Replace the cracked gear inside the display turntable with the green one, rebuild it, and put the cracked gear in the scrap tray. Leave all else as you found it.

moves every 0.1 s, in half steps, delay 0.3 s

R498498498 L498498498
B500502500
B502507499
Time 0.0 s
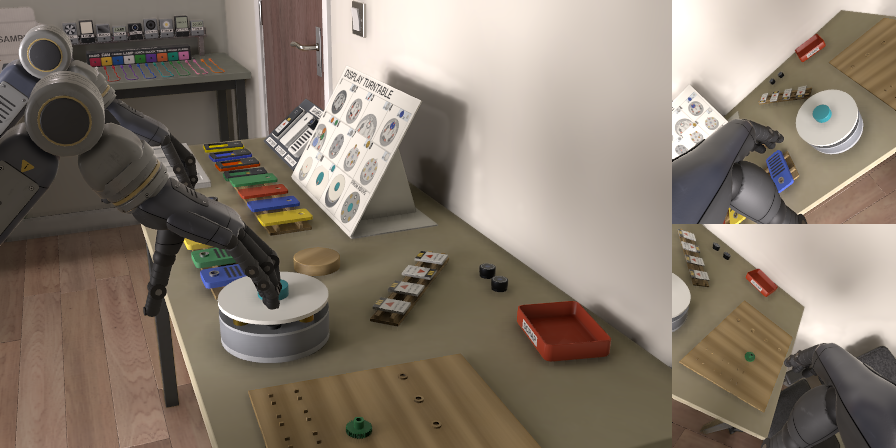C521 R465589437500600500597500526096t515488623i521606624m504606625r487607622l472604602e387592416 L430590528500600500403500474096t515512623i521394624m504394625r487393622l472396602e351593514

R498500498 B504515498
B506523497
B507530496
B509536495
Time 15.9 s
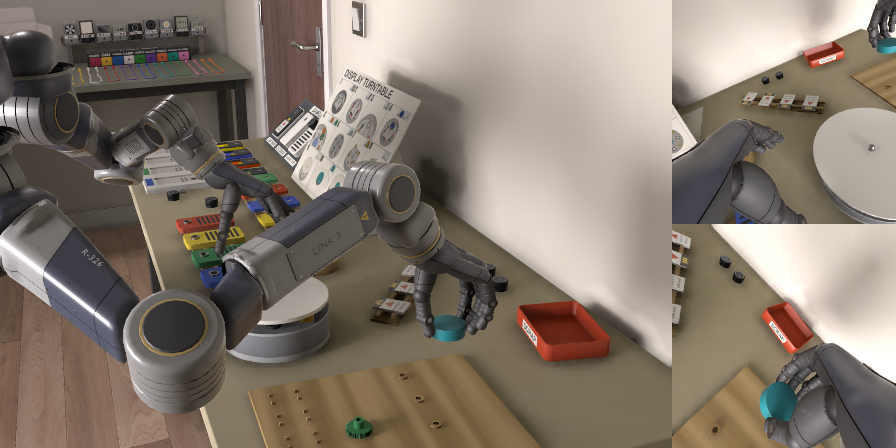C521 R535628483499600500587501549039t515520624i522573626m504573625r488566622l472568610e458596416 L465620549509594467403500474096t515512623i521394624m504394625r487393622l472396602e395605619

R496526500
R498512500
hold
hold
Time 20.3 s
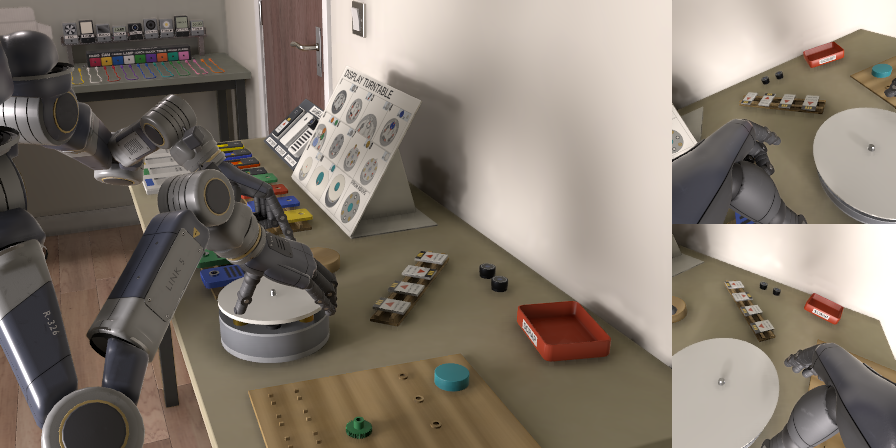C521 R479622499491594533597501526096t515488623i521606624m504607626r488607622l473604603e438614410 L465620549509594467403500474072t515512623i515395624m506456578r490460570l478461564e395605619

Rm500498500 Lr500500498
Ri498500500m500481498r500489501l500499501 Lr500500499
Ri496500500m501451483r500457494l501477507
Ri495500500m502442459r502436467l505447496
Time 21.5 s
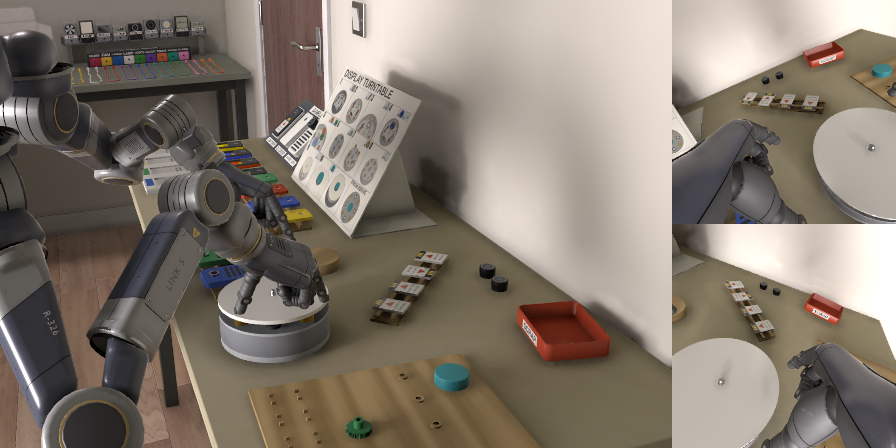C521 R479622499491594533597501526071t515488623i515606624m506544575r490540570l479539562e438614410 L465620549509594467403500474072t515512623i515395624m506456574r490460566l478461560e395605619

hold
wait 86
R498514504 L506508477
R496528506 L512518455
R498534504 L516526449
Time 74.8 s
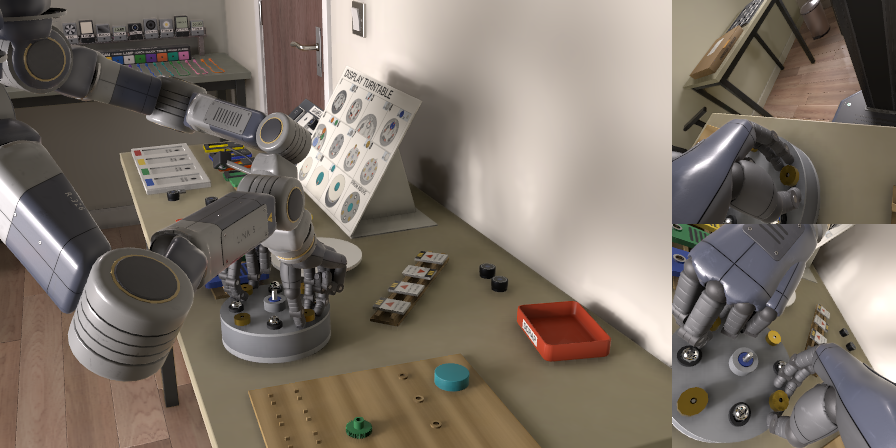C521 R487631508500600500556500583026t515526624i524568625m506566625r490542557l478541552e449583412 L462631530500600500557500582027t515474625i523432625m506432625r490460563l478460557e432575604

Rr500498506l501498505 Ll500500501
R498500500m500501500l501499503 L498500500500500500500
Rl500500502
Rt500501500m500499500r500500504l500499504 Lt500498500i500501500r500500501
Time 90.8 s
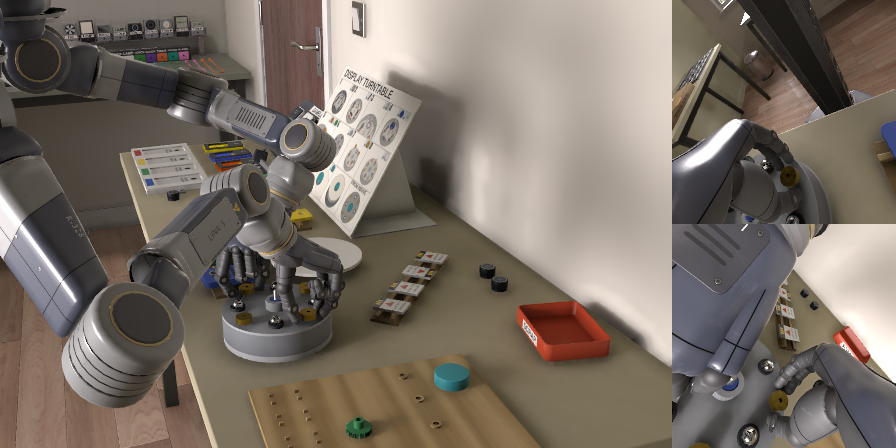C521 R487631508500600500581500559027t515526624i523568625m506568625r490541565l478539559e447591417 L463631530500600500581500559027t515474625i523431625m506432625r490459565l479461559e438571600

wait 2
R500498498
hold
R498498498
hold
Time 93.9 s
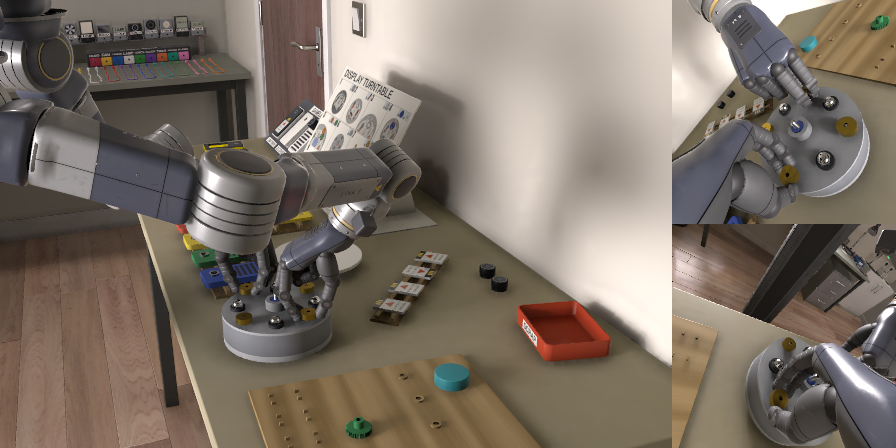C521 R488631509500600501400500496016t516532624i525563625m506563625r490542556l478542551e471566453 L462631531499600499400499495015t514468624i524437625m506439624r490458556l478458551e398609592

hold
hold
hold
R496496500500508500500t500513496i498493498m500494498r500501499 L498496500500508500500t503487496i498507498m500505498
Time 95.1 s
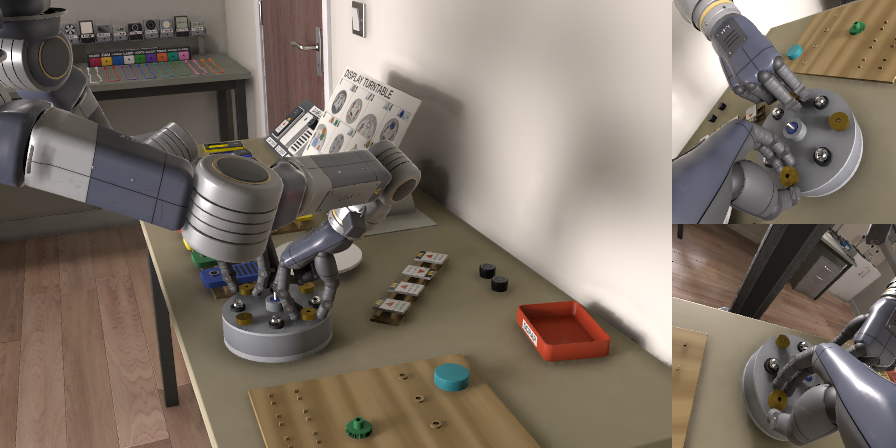C521 R488631509500600499407501538023t516528624i524566625m507566625r490542556l478542551e469569442 L463631530500600500408500539023t515472625i524433625m506435625r490457556l478458551e398599605

R498500496500590500500t499498500r500499507l501497505 L500500498498588500500r500501503l500501503e549428530
R498500498500590500500i499501500l501498505 L502500498498590500500m500499501r500503504l501502503
R498498498500590500500r500500504l500500503e463506437 L502498498498592500500r500502503l501502503
R498498498500588500500l500500502 L500498498498590500500i500499500r500502503
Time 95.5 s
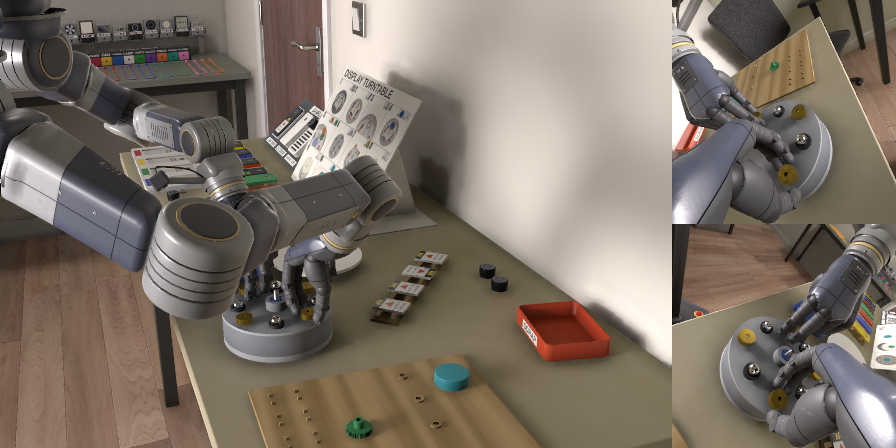C521 R488631508501600499453501588026t516527624i524567625m507568625r491541561l479540555e461575423 L463631531500600501453499588027t515474624i524433625m506433625r490459559l478459554e407580617

R496498498502586500500r500500502l500500502e463524467 L498498498498588500500r500500502
R496498500502584500500 L496500498500584500500r500500502l500500502
R498498500500584500500e472542498 L498500496500582500500r500500502
R498500498500582500500 L498498498500582500500r500500502
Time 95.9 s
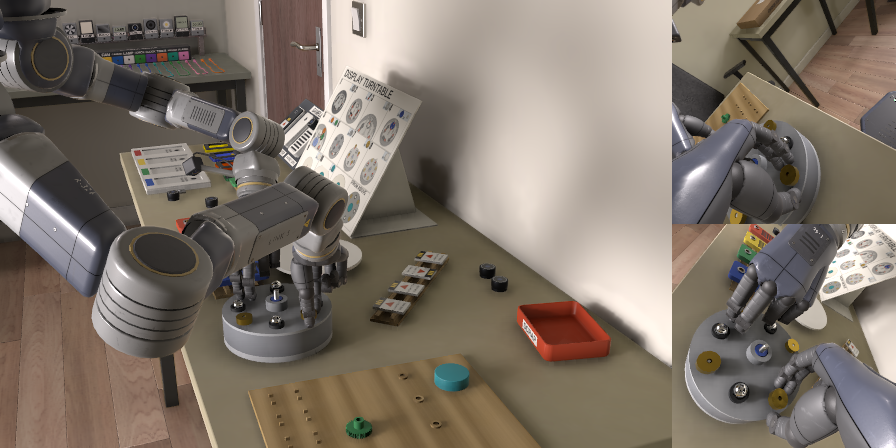C521 R488631508500600499518501598027t515526624i523568625m507568625r491541565l479539558e453578412 L463631530500600500518500598028t515475624i524432625m506432626r490461562l479462557e421575613

R498500498500580500500 L498498498500580500500l500500501
R500498500500564500500 L498500498500562500500r500499501l500500501
R500498500500534500500 L498500500500532500500r500499501e526488476
hold
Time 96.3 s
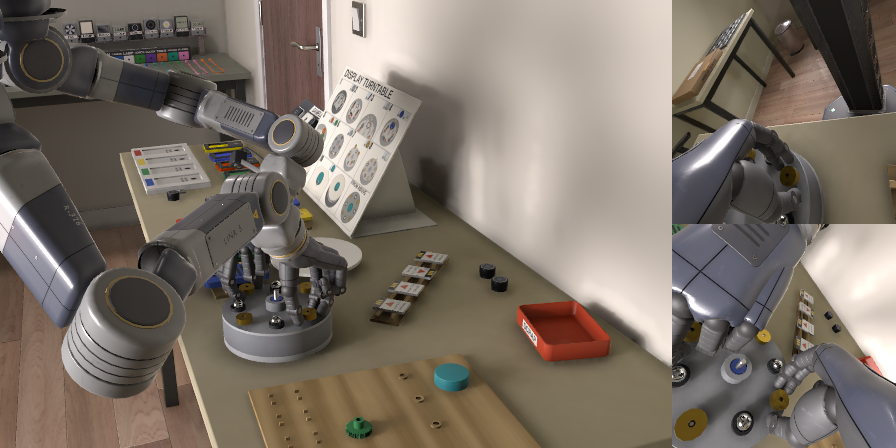C521 R487631508500600500571500570027t515525624i523568625m507568625r491540566l479539559e447588414 L463631530500600500572500570028t515475625i524432625m506432626r490461565l478462558e435573602

hold
hold
R498500498t500504500i500496500m500496500 Lt500494500i500505500m500506500
R496500498498498500500 L498498500500498500500
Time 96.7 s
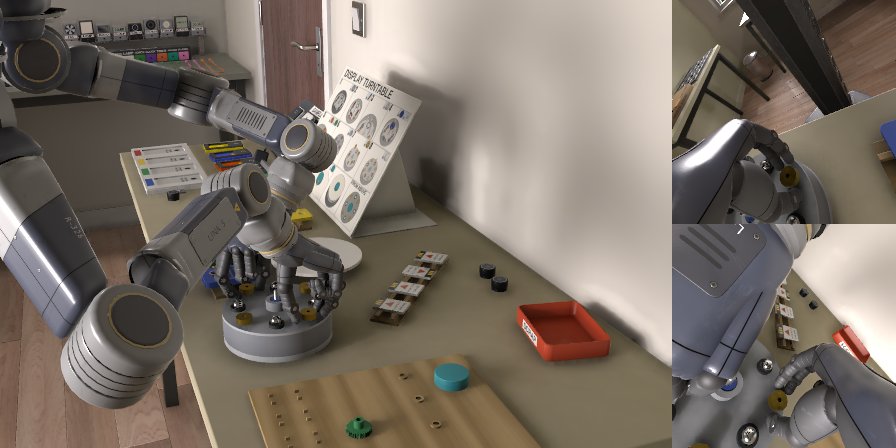C521 R487630508500600501581500559027t515525624i523568625m507568625r491540566l479539559e446591416 L463631530500600500581500559028t515475625i524432625m506432626r490460566l478462559e438571599

Rt500504500i500496500m500496500 L498498498500496500500m500506500
R498500500500496500500t500504500i500496500m500496500 L498500498500496498500t500498500i500505500m500504500
R498500500500490500500i500501500m500499500 L496500500500490498500t501493498i499503499m500503498l501499500
R498498498500480498500t500499500i500499500 L496498500500480500500t502486495i499506498m499506497r500500497l501499498
R498500498500452500500t501506498i500496499m499497499l500500499e516460475 L498500500500452500500t502480493i498507497m499508496e468510531
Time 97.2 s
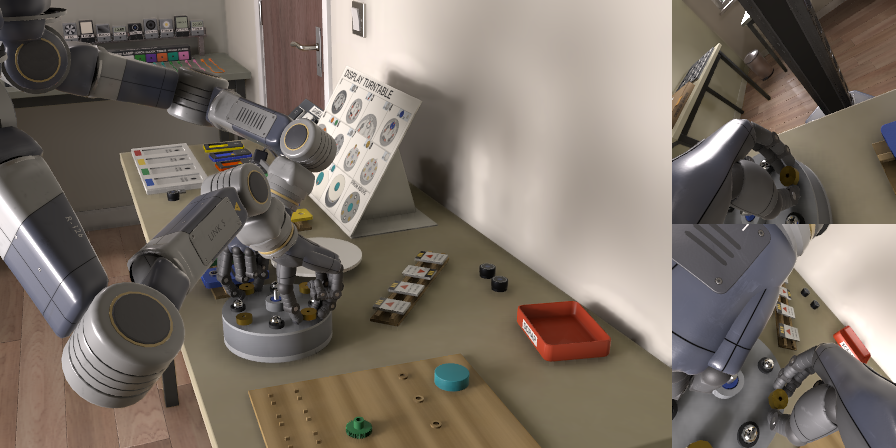C521 R487631508500600500580501560020t515529624i524565625m507564625r491540566l479539559e447591416 L463631530500600500580500560019t515471625i524436625m506438626r490460566l478462559e437571600

R498500500500424502500t501513496i499492498m499493497r500500497l500500497 L498500500500426500500l501500497
R498500500500416500500t501514496l501500497 L496498500500416500500t502481494i499509497r500500497
R498498500500418500500t501515495i499492497m500493497 L496498500500416500500l500500498e433516543
R500498500502418500500t501516494i499492497m500492497r499500497l501501498 L498498500500418500500r500500497l500500498
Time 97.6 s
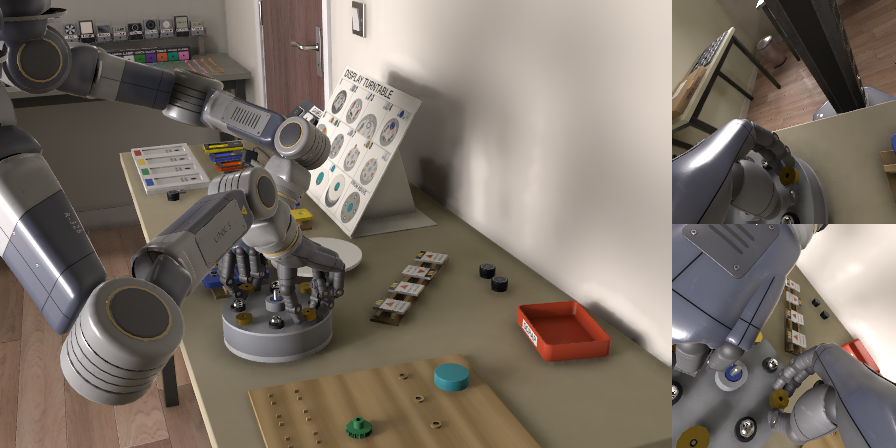C521 R487631508499600499561501579018t516531624i524564625m506563625r491540565l479539559e450583412 L463631530500600500561500579015t515468624i523437625m506440624r490460563l479461557e430574607

R500498500502414500500l500500498 L498498500500416500500t503481494r500500497l500500498
R498498500502410500500t501517495i498491498m500492497r500500497l500500498 L496498500500412500500e442504529
R498498502502412500500t501516495r500501497l500500498 L496498500500412500500r500499497l500499498
R498498502500414500500 L496500500500414500500
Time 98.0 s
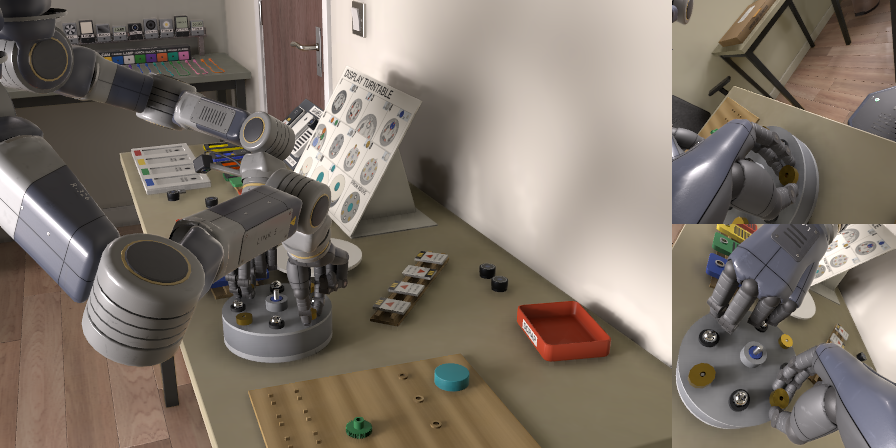C521 R488631508500600499503501600015t515532623i524563625m506562624r490540562l479540556e456576414 L463631530500600501502499600015t514468624i524437625m506440625r491460560l479461555e415577615

R496498500500410500500i498491497r500501497l500501498 L494500500500412500500e455558484
R496498500500406500500 L496500500500408500500m500508497r499499499l500499499
R496498500500402500500e536468597 L496498498500402500500
R496496500500400498500r500501499l500501499 L496496498502398500500
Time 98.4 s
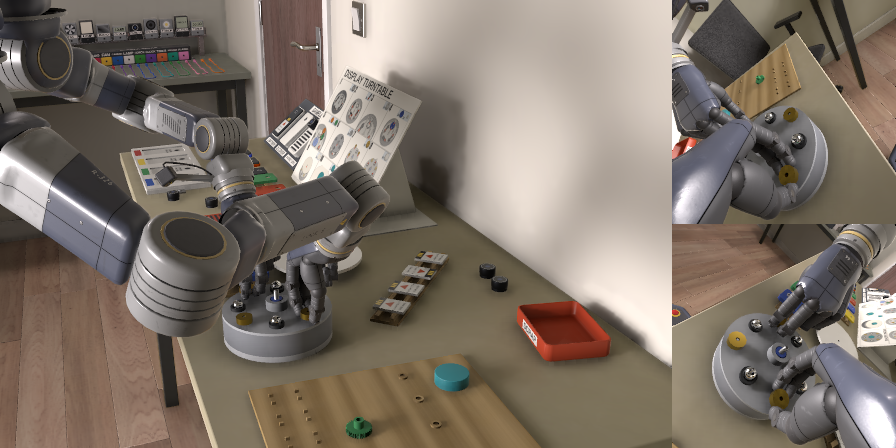C521 R488631508500600500441500581015t515532624i524563625m506562624r490541559l479540553e464574429 L463631531500600500441500581014t514468624i524437625m506439625r491459557l479460552e405583617

R496494500500406498500 L498496498502404500500t504482494i498510497r500499499l500499499
R496496500500420500500e510472579 L498494500502418500500
R498496500500440500500t502517494r499501499l500500499 L496494500502438500500
R498496498500462500500 L496494500502462500500
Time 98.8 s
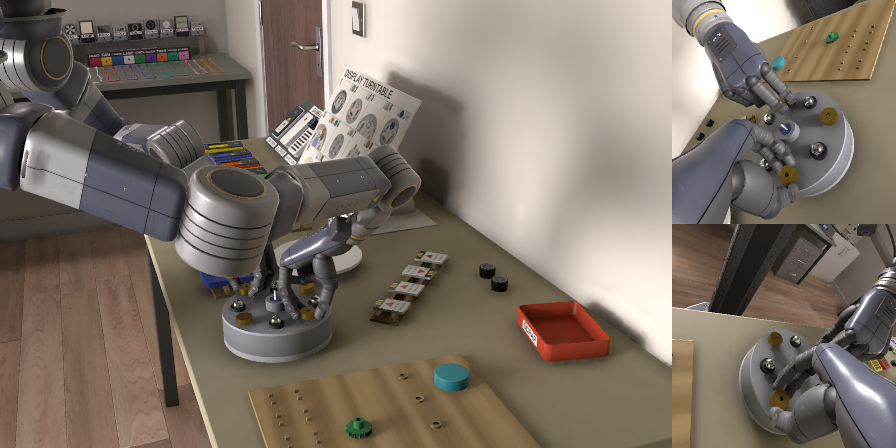C521 R487630509500600500402500520015t515532624i523562625m506562624r490542557l478541552e471568449 L463631530500600499402500520015t514468624i524437625m506439625r490459557l478459552e400603600

R496498498500480498500 L496492500502480502500
R496498498498492498500 Lt503483494i498509497m500507497r500499500
Lt502484495
hold
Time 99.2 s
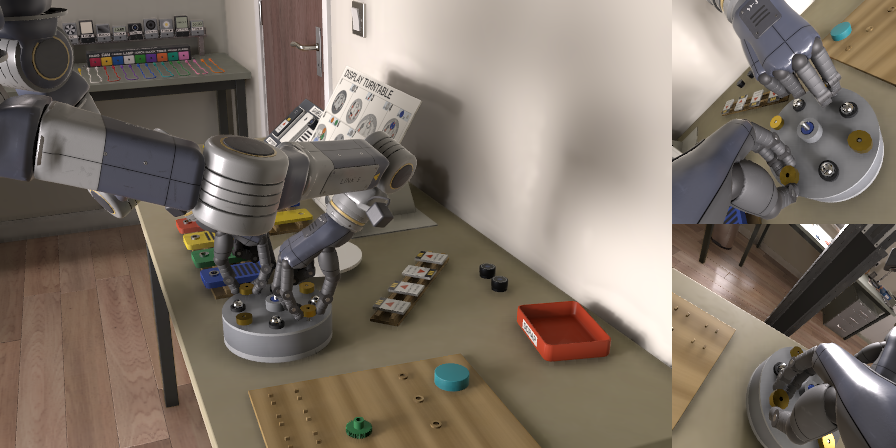C521 R487630509499600501402499481015t515532624i523562625m506562624r490543556l478542551e471565457 L462630530500600499402500481015t515468624i524437625m506439625r490458556l478458551e401609589

Lt502485495m500506497
hold
hold
R496498498
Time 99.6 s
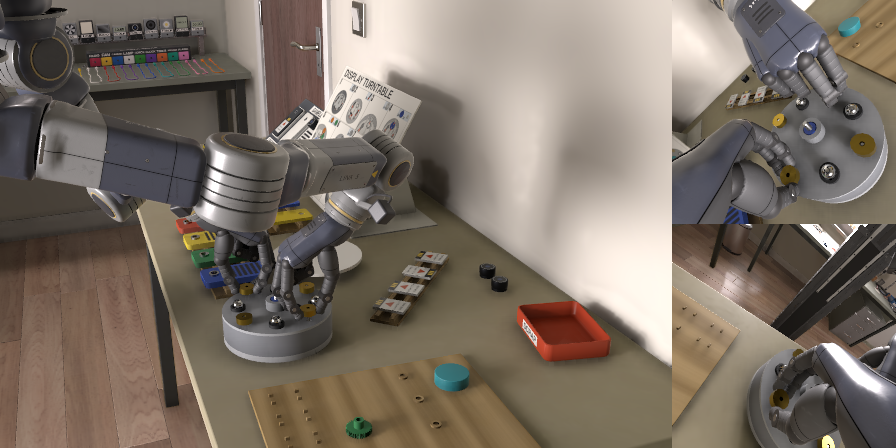C521 R487630509500600500402500479015t515532624i523562625m506562624r490543556l478541551e471564457 L462630530500600500402500479015t515468624i524437625m506439625r490457556l478458551e402610589

hold
hold
L498498500500508498500t501492498i499505499m500504499
L498502500500518498500t500499500i500501500m500501500
L498500500500536500500t500501500i500498500m500498500
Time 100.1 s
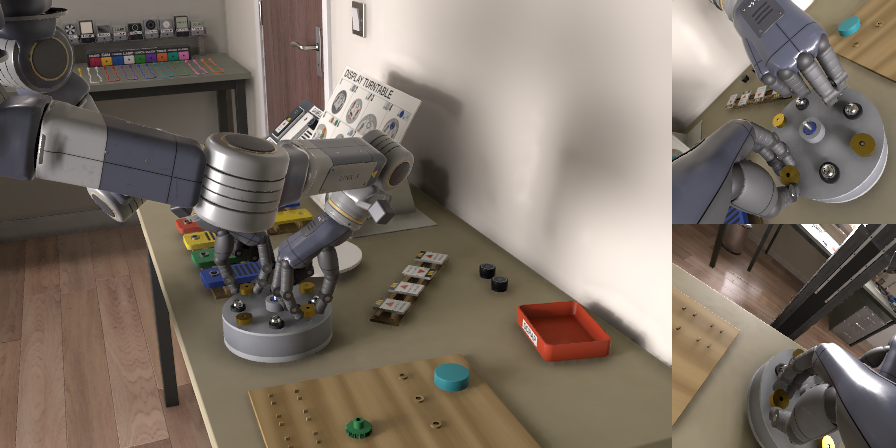C521 R487630509500600500402500479015t515532624i523562625m506562624r490543556l478541551e471564457 L462630531499600500402500479015t515468624i524437625m506439625r490457556l478458551e402610589

L498500500500556502500t500502500i500497500m500497500
L498500500500576502500t500503500i500496500m500496500
L498500500500588500500t500504500i500496500m500494500r500501502l500501501e505422590
L498500500500592500500i500498500l501502503
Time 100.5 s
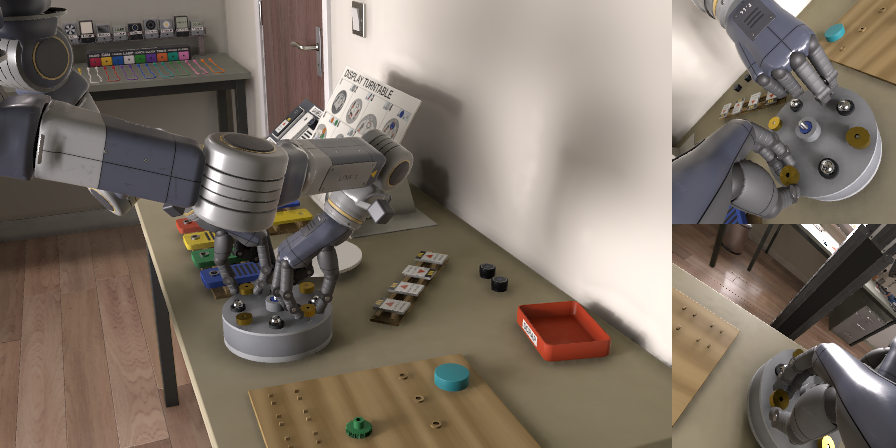C521 R487629509500600500402500479015t515532624i523562625m506562624r490543556l478541551e471564457 L463631531500600500400500500018t515470625i524435625m506438625r490457556l478458551e400605598

L498500498498592500500r500502506l501502506
L500500498498590500500i500501500r500501504l500501504
L500500500498586500500l500501503e548418528
L502498498498584500500r500500502l500500502
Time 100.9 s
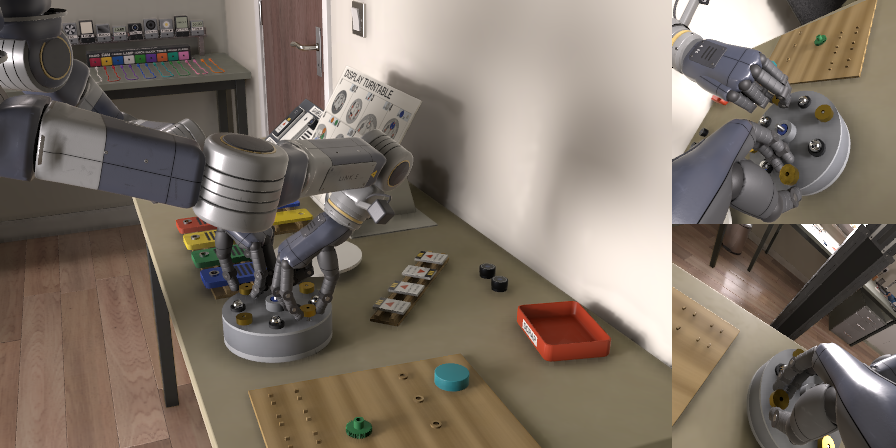C521 R487630509500600500402500479015t515532624i523562625m506562624r490543556l478541551e471565457 L462631531500600501421499561027t515474625i524431625m506432625r490458558l478460553e404586615

L502498496500584500500
L500498496500586500500r500500502
L498498496500590502500r500500502l500500502
L498498496500594500500
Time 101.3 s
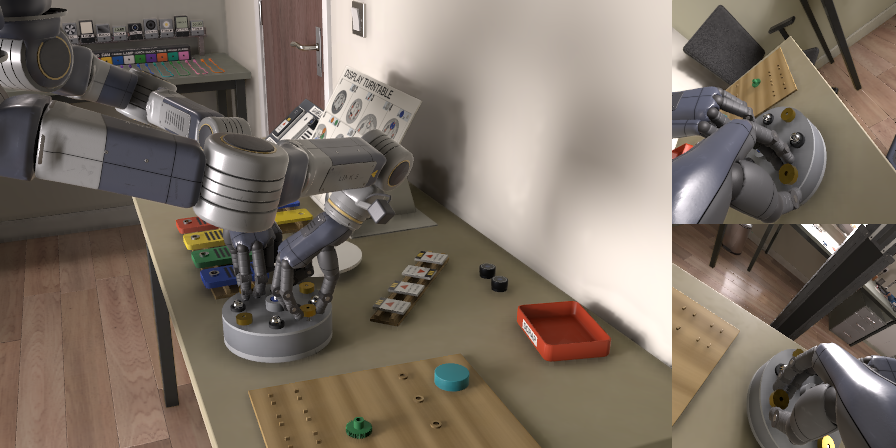C521 R487630509500600500402500479015t515532624i523562625m506562624r490543556l478541551e471564457 L463631531500600500474500596027t515474625i524432625m506432625r490459562l478461557e415573618

L498500496498594500500r500500502
L498500496500590500500e574482444
L496498496500584500500r500501501
L498498498500558500500
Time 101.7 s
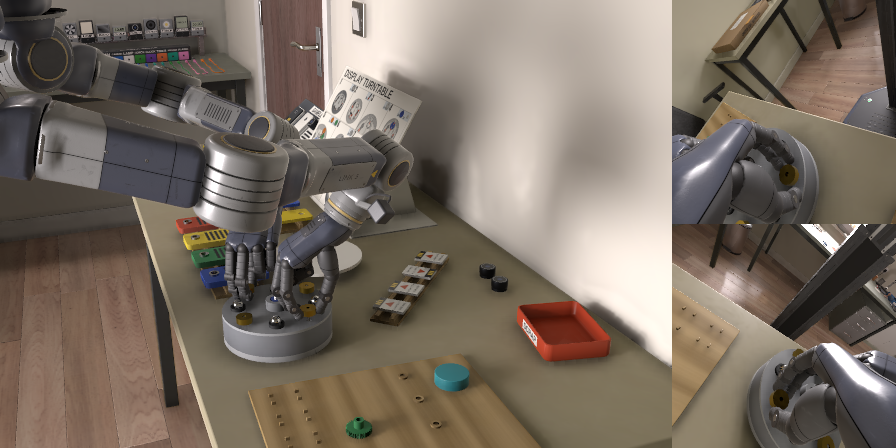C521 R487630509500600500402500479015t515532624i523562625m506562624r490543556l478541551e471564457 L463631530500600500541500591027t515474625i524432625m506432625r490459564l478460559e429573608

L498500498500524500500
hold
hold
L498498500t499499500i500501500m500501500
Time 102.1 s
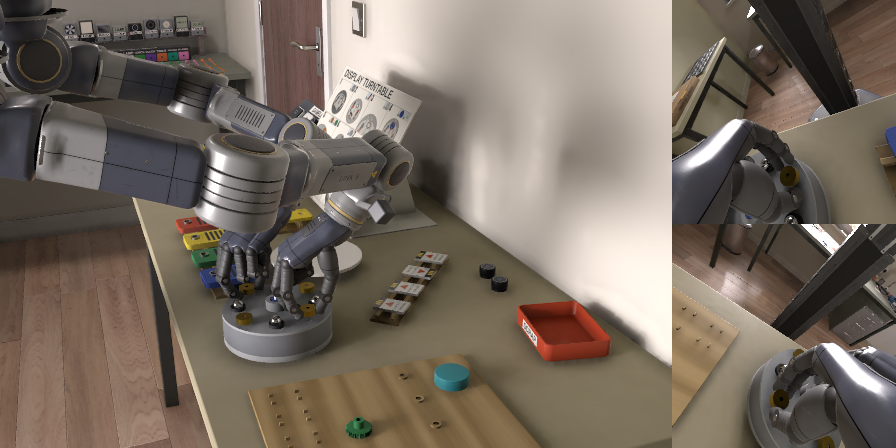C521 R487630509500600500402500479015t515532624i523562625m506562624r490543556l478541551e471564457 L463631530500600500580500560027t516474625i524432625m506432625r490460566l478460559e438570600

Lt499494500i500505500m500505500
L496498498
L496500498500498500500t500494500i500505500m500505500
L496500500500496500500t501497499i499501499m500501499
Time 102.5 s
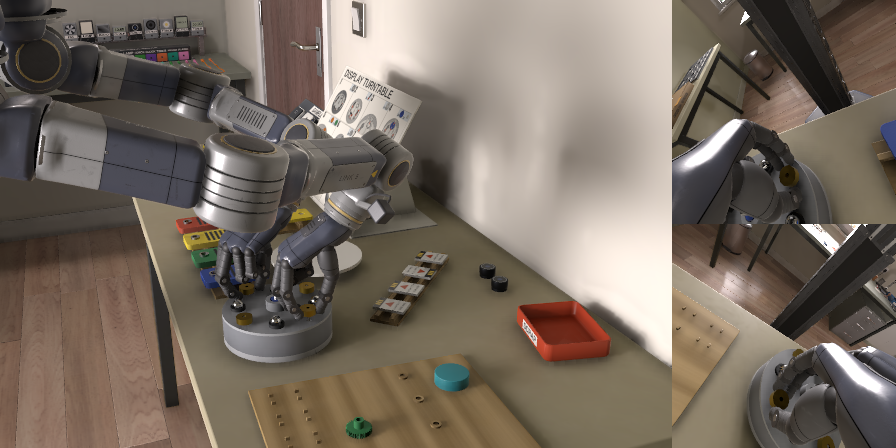C521 R487630509500600500402500479015t515532624i523562625m506562624r490543556l478541551e471564457 L463631530500600500581500559026t515474625i524433625m506432625r490460566l478460559e438570600

L498498500500490500500t501491497i499504498m500503498r500499498l501500498
L498500498500480500500t502486495i499506498m500505497r500500497e489500513
L498500500500448500500t502485495i499507498l501499497
L496498500500414500500i499507498m500505498r500500497e434518555
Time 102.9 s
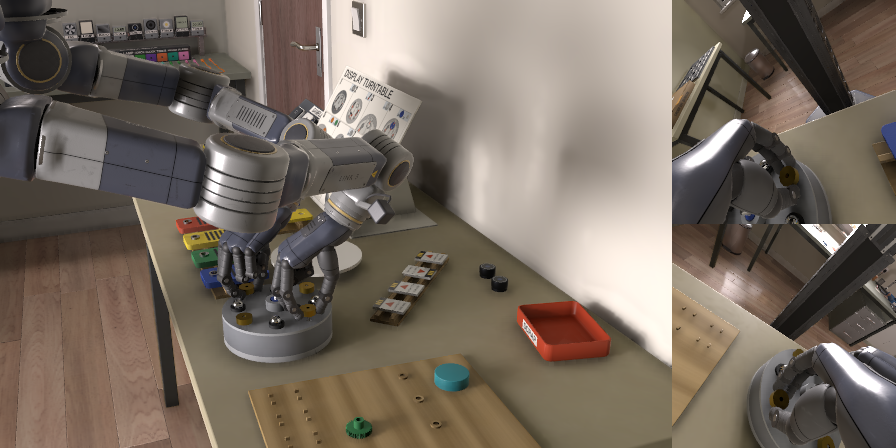C521 R487630509500600500402500479015t515532624i523562625m506562624r490543556l478541551e471564457 L463631530500600500579500561018t515470625i524437625m506437625r490460566l478460559e437570601

L496498500500400498500i499508498r500500497l500500498
L496498500500400498500t502485495m500506498l500500498e422510552
L496498500500402500500t503483495i498509498m500507498r500500497l500500498
L496500500500404500500i498509497l500499498e436510531
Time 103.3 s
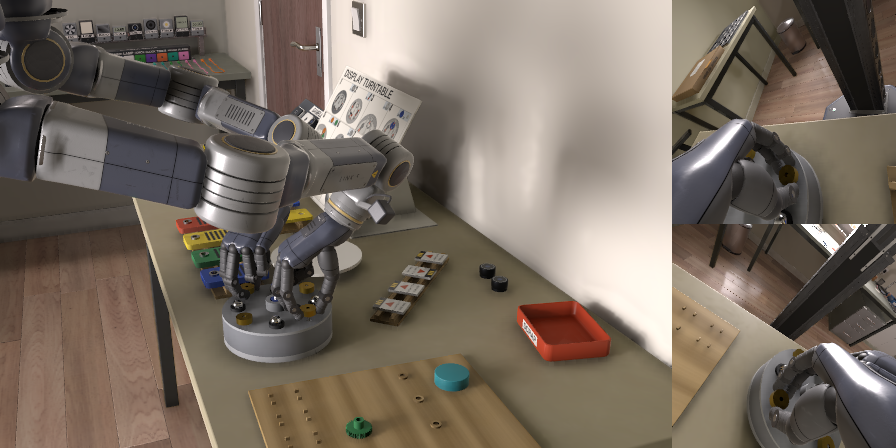C521 R487630509500600500402500479015t515532623i523562625m506562624r490543556l478541551e471564457 L463631530500600500542500591015t514468624i524437625m506438624r490460562l479460556e425573611

L496500498500408500500t503483495i498510497m500508497r500499497l500499498e439536513
L496500498500410500500l500499498e444554496
L496500498500410500500
L496500498502406500500r499499499l500499498
